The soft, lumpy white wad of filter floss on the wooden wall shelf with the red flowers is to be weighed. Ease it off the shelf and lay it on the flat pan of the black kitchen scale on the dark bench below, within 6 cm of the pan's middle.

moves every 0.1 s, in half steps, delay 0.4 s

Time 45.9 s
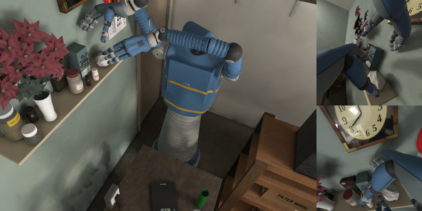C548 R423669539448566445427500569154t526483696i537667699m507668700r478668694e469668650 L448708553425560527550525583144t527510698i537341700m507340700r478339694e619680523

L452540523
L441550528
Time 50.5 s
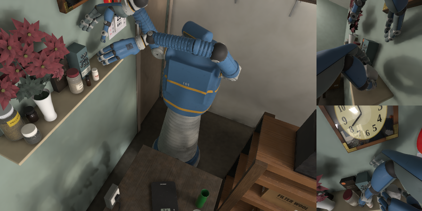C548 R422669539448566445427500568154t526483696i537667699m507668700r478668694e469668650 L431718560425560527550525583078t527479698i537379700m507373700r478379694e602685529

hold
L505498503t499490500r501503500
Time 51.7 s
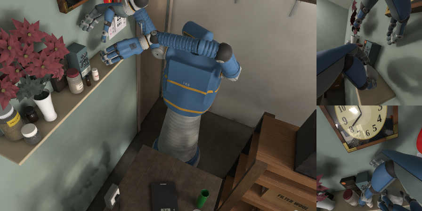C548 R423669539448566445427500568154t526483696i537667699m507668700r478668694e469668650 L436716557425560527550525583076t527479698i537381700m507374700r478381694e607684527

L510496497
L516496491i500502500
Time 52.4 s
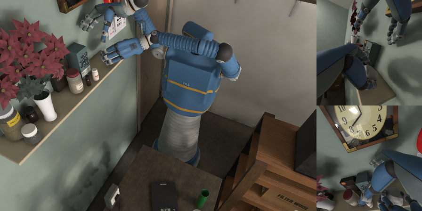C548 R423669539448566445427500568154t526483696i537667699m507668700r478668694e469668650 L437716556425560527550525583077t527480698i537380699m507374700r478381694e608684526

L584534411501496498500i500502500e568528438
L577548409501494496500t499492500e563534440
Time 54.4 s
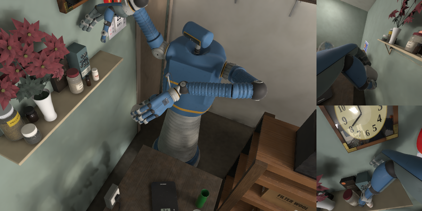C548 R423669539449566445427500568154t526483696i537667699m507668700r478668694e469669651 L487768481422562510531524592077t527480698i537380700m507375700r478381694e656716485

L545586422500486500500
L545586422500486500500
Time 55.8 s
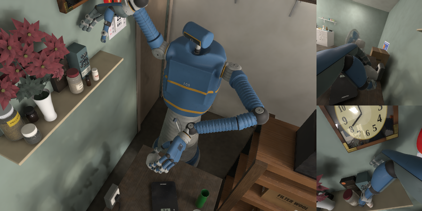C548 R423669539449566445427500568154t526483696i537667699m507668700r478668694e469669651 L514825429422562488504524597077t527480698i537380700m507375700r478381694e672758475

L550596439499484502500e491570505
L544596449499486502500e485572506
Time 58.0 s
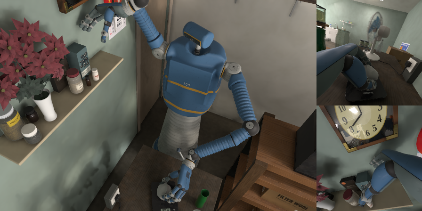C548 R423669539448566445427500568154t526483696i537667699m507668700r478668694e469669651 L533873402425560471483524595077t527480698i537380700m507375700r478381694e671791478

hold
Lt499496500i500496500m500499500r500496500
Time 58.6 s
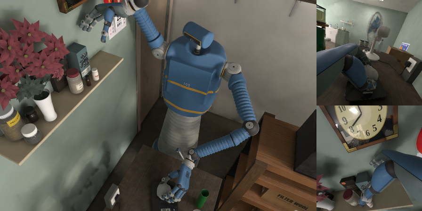C548 R423669539448566445427500568154t526483696i537667699m507668700r478668694e469669651 L533873402425560471483524595077t527480698i537380700m507375700r478381694e670791478

Lt500505500i500496500m500495500r500495499
Lt500501500m501500500
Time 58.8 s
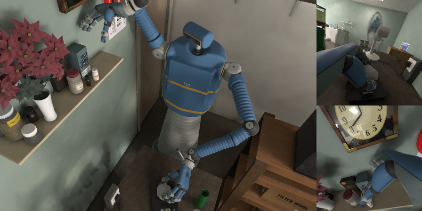C548 R423669539448566445427500568154t526483696i537667699m507668700r478668694e469669651 L533873402425560471483524595085t527483698i537374700m507369700r478375694e670791478

Lt500501500i500497500m500499500r500497500
L505490503t500509500i500490500m500491500r500489500
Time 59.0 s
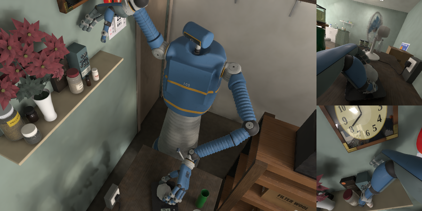C548 R423669539448566445427500568154t526483696i537667699m507668700r478668694e469669651 L533873402425560471483524595112t526494698i537356700m507356700r478356695e670791478

L510480506t500510500i500490500
L520462507
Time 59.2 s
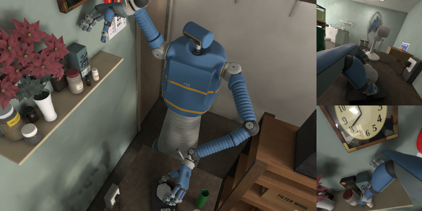C548 R423669539448566445427500568154t526483696i537667699m507668700r478668694e469669651 L533873402425560471483524595123t526500698i537352700m507350699r478352694e670791478

L528444511
L535426514e544462501
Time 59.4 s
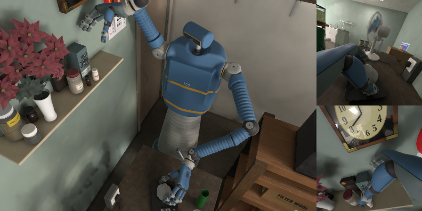C548 R423669539448566445427500568154t526483696i537667699m507668700r478668694e469669651 L533873402425560471483524596122t526499698i537351700m507351700r478351694e670791478

L538414517e548454502
L537400515
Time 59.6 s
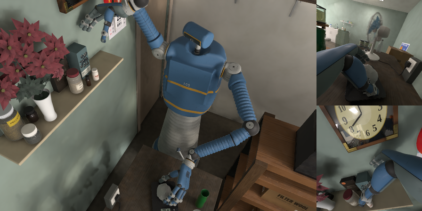C548 R423669539448566445427500568154t526483696i537667699m507668700r478668694e469669651 L533872402425560471483524595138t526507698i537343700m507344700r478343694e671790478

L535392515
L530398513
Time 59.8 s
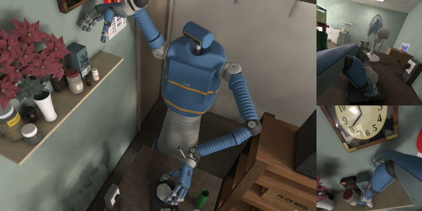C548 R423669539448566445427500568154t526483696i537667699m507668700r478668694e469669651 L536868403425560471482525595142t526509698i537341700m507342700r478341694e674787478

L526412512
L519436507
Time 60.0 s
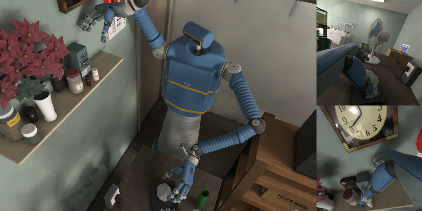C548 R423669539448566445427500568154t526483696i537667699m507668700r478668694e469669651 L539860405425560471482524595142t526509698i537341700m507342700r478341694e679783478

L512456507
L507478504
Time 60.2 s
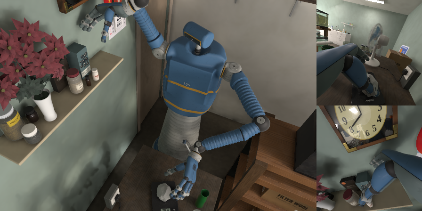C548 R423669539448566445427500568154t526483696i537667699m507668700r478668694e469669651 L542851406425560471482525595142t526509698i537341700m507342700r478341694e684777478

hold
hold
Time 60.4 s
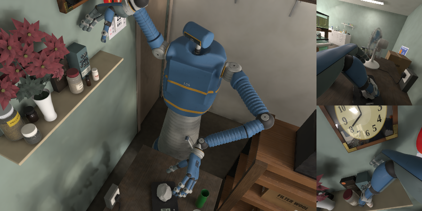C548 R423669539448566445427500568154t526483696i537667699m507668700r478668694e469669651 L545843407425560471482524595142t526509698i537341700m507342700r478341694e688771479

hold
hold
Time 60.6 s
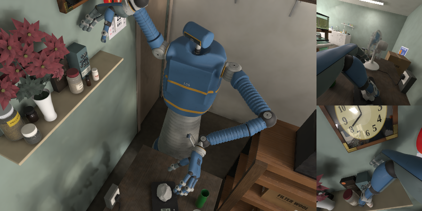C548 R423669539448566445427500568154t526483696i537667699m507668700r478668694e469669651 L546839407425560471482524595142t526509698i537341700m507342700r478341694e690768479

hold
hold
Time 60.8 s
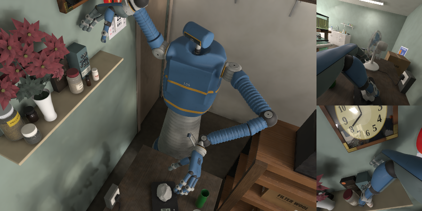C548 R423669539448566445427500568154t526483696i537667699m507668700r478668694e469669651 L546838407425560471483524596142t526509698i537341700m507342700r478341694e691768479

hold
hold
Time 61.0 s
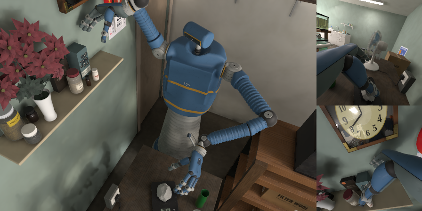C548 R423669538448566445427500568154t526483696i537667699m507668700r478668694e469669651 L546838407425560471483524596142t526509698i537341700m507342700r478341694e691768479

hold
hold
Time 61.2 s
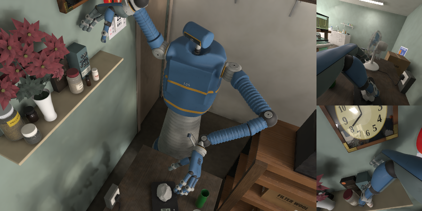C548 R423669539448566445427500568154t526483696i537667699m507668700r478668694e469669651 L546838407425560471483524596142t526509698i537341700m507342700r478341694e691768479

hold
hold
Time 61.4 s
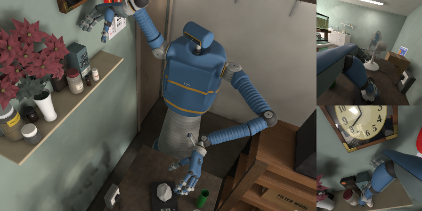C548 R423669539448566445427500568154t526483696i537667699m507668700r478668694e469669651 L546838407425560471483524596142t526509698i537341700m507342700r478341694e691768479

done
